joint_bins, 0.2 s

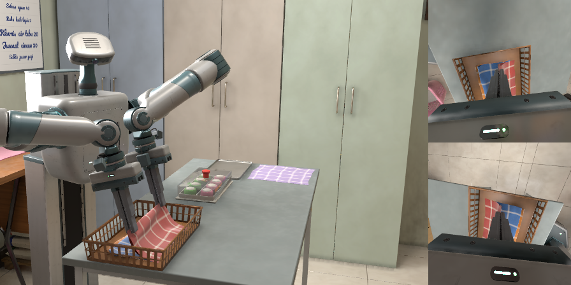R joints 118 60 -114 127 -90 70 -45, 536 -288 80, 24 11 -96, -91 -33 -26, 2. L joints 120 -2 -108 113 -81 72 41, 465 -93 82, 26 8 -96, 91 33 27, 2. Torso joints 558. Base. Camera 1389 -1148 569, -56 80 -21, 82 57 2

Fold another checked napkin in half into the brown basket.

125 135 127 137 118 124 133 7 127 122 126 134 120 126 141 6 128 128 128 128
